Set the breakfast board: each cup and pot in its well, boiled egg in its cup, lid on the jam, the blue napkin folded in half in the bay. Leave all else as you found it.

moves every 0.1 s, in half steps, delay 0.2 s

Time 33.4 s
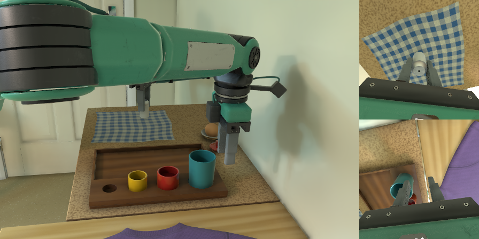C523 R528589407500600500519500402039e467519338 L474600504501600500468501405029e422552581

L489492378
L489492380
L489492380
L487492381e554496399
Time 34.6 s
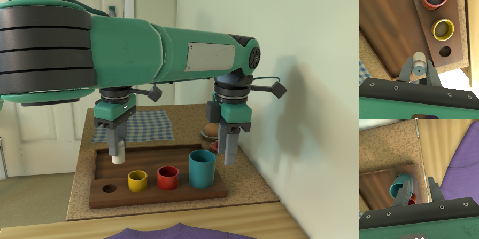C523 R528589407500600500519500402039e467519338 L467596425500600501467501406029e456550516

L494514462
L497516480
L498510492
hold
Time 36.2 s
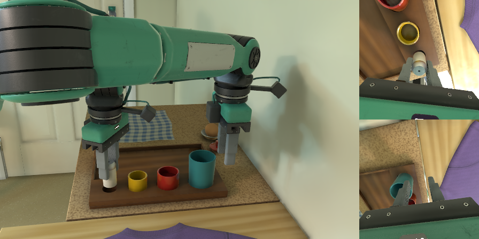C523 R528589407500600500519500402039e467519338 L465601409500600501467501406029e457553501

L498514502
L498508502
L498504502
hold
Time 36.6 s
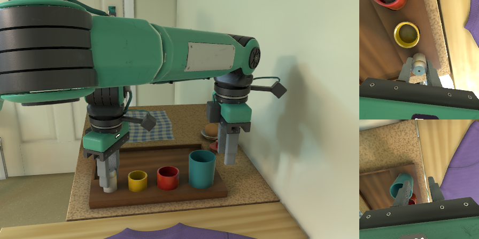C523 R528589407500600500519500402039e467519338 L465606409500600500468500405029e456556502

hold
L498498502
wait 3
L498498500500500500513
hold
hold
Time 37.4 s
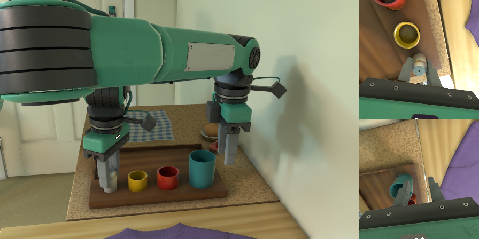C523 R528589407500600500519500402039e467519338 L465606409500600500468500405029e456556502

hold
L498492502
L498474502
L498452504
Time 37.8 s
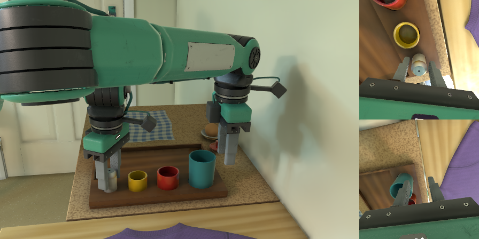C523 R528589407500600500519500402039e467519338 L466606409500600500468500405042e456556502

L502430506502502500500
L511418517502506502500
L528414540504514504500e503444524
Re502498504 L546428563508522508504e502424536
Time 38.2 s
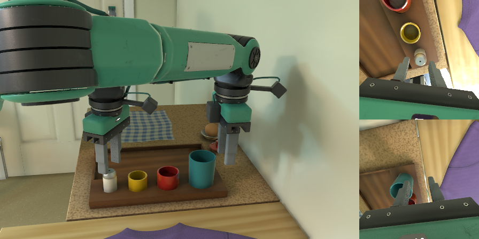C523 R528589407500600500519500402039e467519338 L466594410500600501467501406042e457551502

L559460577509528510500e500440538
L565490584511530509506e497470544
L565506586511532509500e496482538
L563512586511532509500e496482532
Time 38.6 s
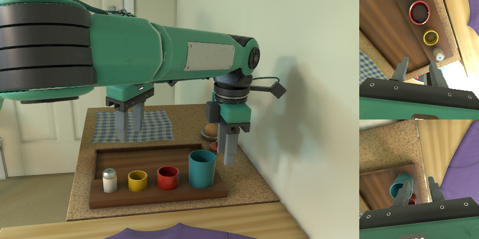C523 R528589407500600500519500402039e467518338 L478583424495600507450503413048e457538509

L563514586513532509500e495480524
L563514584513532509504e495474516
L563516582511530509500e497482510
L565514584511530509500
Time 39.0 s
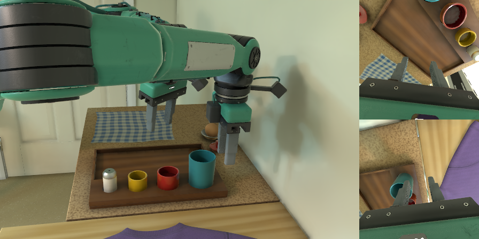C523 R528589407500600500519500402039e466518338 L493586443490598518430506429052e456533517

L565514586511532509500
L565516586510532507504
L565516586512532507500
L565516582512532507500
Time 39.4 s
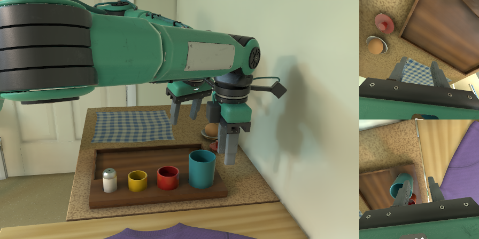C523 R528589407500600500519500402039e466518338 L508589462487595528415504448056e456532519

L560518575510528507500e503508480
L552520567508524508503
L541522556506522506500
L531524542506516502500
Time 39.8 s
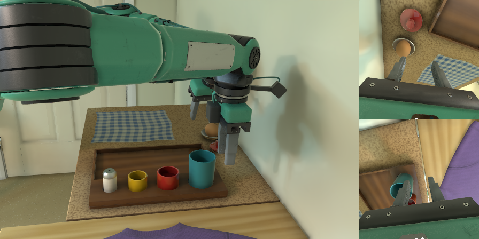C523 R528589407500600500519500402039e466518338 L522593480488592539405502468059e456533518

L517522525504510500500
L507518512
L500510504
hold
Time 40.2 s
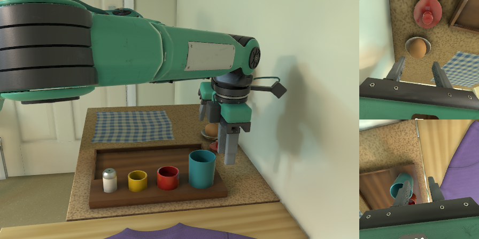C523 R528589407500600500519500402039e466518338 L529598488490590543402500478059e457537516

hold
L500508504
L503520510500498500500
L501530510
